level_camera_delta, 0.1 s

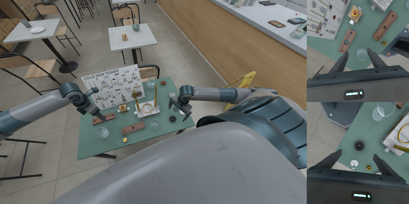R 177 703 326, 0 100 0, -68 0 73, 128. L -355 618 266, 0 100 0, 86 0 -51, 78. Base. Camera 803, 0 85 52, 100 0 0

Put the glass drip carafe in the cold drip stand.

R500500500 L486541453499523500500 B500500500
